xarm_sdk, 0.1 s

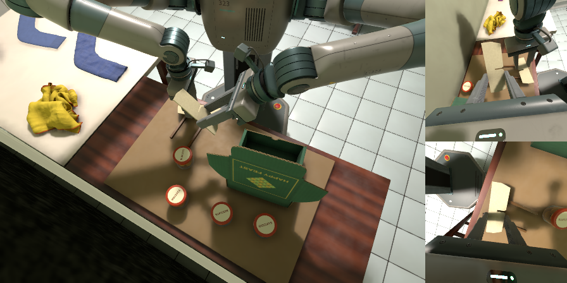R 403 -123 50, 0 2 -100, 100 -4 0, 47. L 520 -29 201, 4 -72 -70, -99 8 -14, 47. Camera 864 107 746, -44 -17 -88, -22 97 -7
right.set_servo_cartesian([402.7, -122.8, 50.3, 179.9, -1.3, 87.6])
right.set_gripper_position(311)
left.set_servo_cartesian([519.9, -28.8, 200.9, -168.5, -44.8, -102.7])
left.set_gripper_position(311)

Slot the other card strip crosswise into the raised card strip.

right.set_servo_cartesian([407.5, -114.8, 80.4, 178.1, -9.8, 88.3])
right.set_gripper_position(272)
left.set_servo_cartesian([520.3, -37.7, 201.2, -168.2, -44.9, -102.8])
left.set_gripper_position(272)
